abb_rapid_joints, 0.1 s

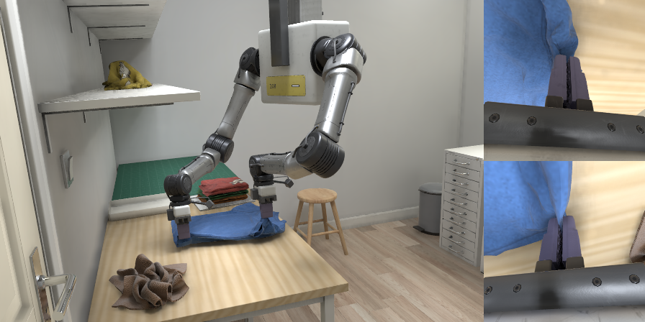R joints 25 9 -40 69 29 -76 53, 504 -76 47, 6 18 -98, 35 92 19, 3. L joints 44 23 -106 112 35 -87 80, 247 60 91, 5 13 -99, 35 93 13, 2. Torso joints 531. Base. Camera 1050 1096 576, -55 -80 -22, -81 58 -6
T_ROB_R: MoveAbsJ [24.7,8.8,-40.5,69.1,29.1,-75.5,52.9], vmax, fine, tool0;
T_ROB_R: g_MoveTo 2.7;
T_ROB_L: MoveAbsJ [43.8,22.7,-106.3,112.0,35.4,-87.3,80.4], vmax, fine, tool0;
T_ROB_L: g_MoveTo 2.0;
Set_torso [531.1];
Set_base [0.0,0.0,0.0];

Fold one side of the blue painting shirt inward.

T_ROB_R: MoveAbsJ [23.0,11.0,-38.9,72.3,31.3,-74.3,51.4], vmax, fine, tool0;
T_ROB_R: g_MoveTo 0.5;
T_ROB_L: MoveAbsJ [44.5,17.8,-107.3,111.2,36.8,-91.5,83.8], vmax, fine, tool0;
T_ROB_L: g_MoveTo 0.7;
Set_base [0.0,-0.1,0.0];
